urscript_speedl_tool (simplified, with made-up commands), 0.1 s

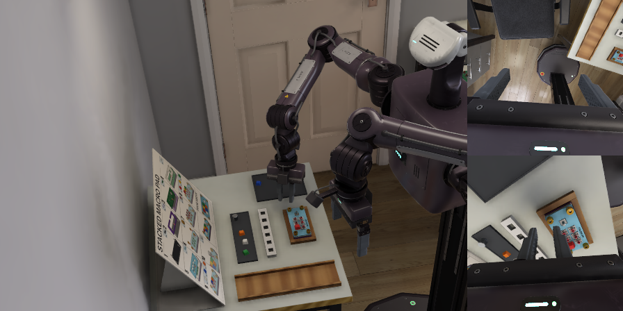R 31 1454 1489, -5 99 -16, 95 0 -31, 24. L 155 1089 992, 0 100 0, -33 0 94, 110. Base. Camera 1532, -6 65 76, 100 9 0

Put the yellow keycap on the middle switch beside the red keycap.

right: speedl(in_tool([0.207, -0.166, -0.033, 0.23, -0.04, 1.19]), a=5)
right: rq_move(198)
left: speedl(in_tool([0.000, 0.000, 0.000, 0.00, 0.00, 0.00]), a=5)
left: rq_move(0)
set_base([0.000, 0.000, 0.00])
